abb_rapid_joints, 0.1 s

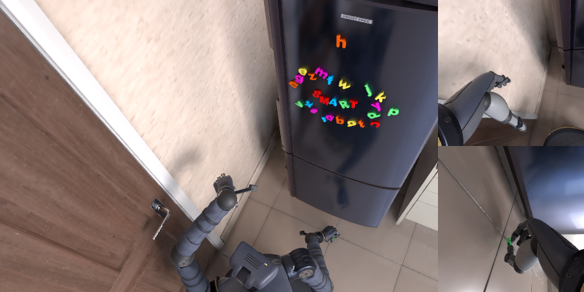R joints -18 13 6 80 -40 -63 57, 263 -498 18, -38 -38 -84, 65 -76 5, 0, tips 17 34 106, 19 56 108, 6 43 71, -10 40 64, -21 40 57. L joints 159 0 -92 55 118 -106 58, 370 -50 938, 0 0 -100, -100 0 0, 96, tips 15 12 123, 21 -106 124, 4 -106 125, -13 -107 122, -28 -104 102. Torso joints 145. Camera -251 -124 2397, 50 4 -87, -28 -94 -20
T_ROB_R: MoveAbsJ [-17.7,13.3,6.3,80.4,-40.4,-62.6,57.0], vmax, fine, tool0;
T_ROB_R: g_MoveTo 0.1;
T_ROB_R: Set_thumb [17.2,34.4,106.2];
T_ROB_R: Set_index [18.6,55.7,107.8];
T_ROB_R: Set_middle [6.1,43.3,71.2];
T_ROB_R: Set_ring [-9.5,40.5,63.6];
T_ROB_R: Set_little [-21.4,39.9,57.5];
T_ROB_L: MoveAbsJ [159.2,0.2,-92.0,54.9,118.1,-106.5,58.4], vmax, fine, tool0;
T_ROB_L: g_MoveTo 96.0;
T_ROB_L: Set_thumb [15.1,12.0,123.1];
T_ROB_L: Set_index [21.1,-105.6,124.2];
T_ROB_L: Set_middle [4.0,-106.2,125.3];
T_ROB_L: Set_ring [-12.5,-106.9,121.5];
T_ROB_L: Set_little [-28.1,-104.4,102.2];
Set_torso [145.4];

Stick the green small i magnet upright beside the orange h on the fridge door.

T_ROB_R: MoveAbsJ [-22.1,14.4,9.4,85.5,-32.7,-55.9,57.9], vmax, fine, tool0;
T_ROB_R: g_MoveTo 0.3;
T_ROB_R: Set_thumb [17.3,35.5,106.1];
T_ROB_R: Set_index [18.9,54.3,106.9];
T_ROB_R: Set_middle [5.8,43.2,71.0];
T_ROB_R: Set_ring [-9.6,40.5,63.8];
T_ROB_R: Set_little [-21.2,39.9,57.5];
T_ROB_L: MoveAbsJ [159.2,0.3,-92.0,55.0,118.1,-106.4,58.4], vmax, fine, tool0;
